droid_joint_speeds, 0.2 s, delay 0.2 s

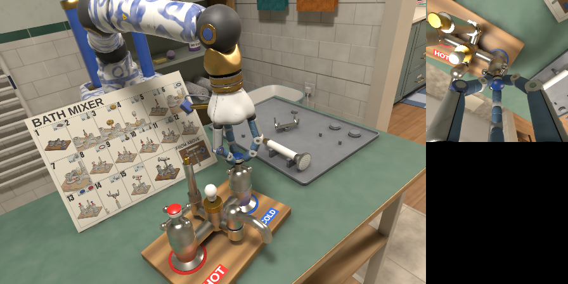R joints 19 65 55 54 -49 77 -76, 682 37 168, 3 2 -100, -17 99 1, 20, tips 0 -17 146, 16 10 146, -16 9 147. Torso joints 593. Base. Camera 1070 -242 498, -74 43 -52, 56 81 -13

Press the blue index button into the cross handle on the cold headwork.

[0.00, 0.03, 0.00, -0.01, 0.00, -0.01, -0.03, 0.96, 0.000, 0.000, 0.000, 0.000, 0.000, 0.000, 0.003, -0.001, -0.005, 0.000, 0.000, 0.000, 0.00]
